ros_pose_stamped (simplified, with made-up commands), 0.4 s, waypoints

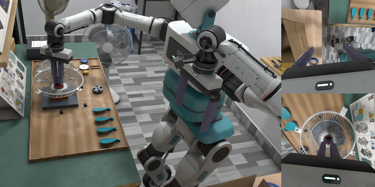R 562 -318 110, 0 -1 -100, 76 -65 0, 16. L 281 279 307, 0 0 -100, 0 -100 0, 128. Base. Camera 788 803 865, -42 -70 -58, -89 45 10
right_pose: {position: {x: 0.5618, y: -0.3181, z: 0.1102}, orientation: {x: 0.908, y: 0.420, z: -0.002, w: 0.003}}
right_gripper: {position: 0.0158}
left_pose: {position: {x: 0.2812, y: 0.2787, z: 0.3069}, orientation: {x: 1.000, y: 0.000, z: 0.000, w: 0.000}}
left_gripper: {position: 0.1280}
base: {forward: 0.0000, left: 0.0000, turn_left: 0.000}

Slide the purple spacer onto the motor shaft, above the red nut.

right_pose: {position: {x: 0.5617, y: -0.3181, z: 0.1111}, orientation: {x: 0.908, y: 0.418, z: -0.005, w: -0.002}}
right_gripper: {position: 0.0298}
left_pose: {position: {x: 0.2816, y: 0.2783, z: 0.3071}, orientation: {x: 1.000, y: 0.000, z: 0.000, w: 0.000}}
base: {forward: -0.0004, left: 0.0000, turn_left: 0.000}
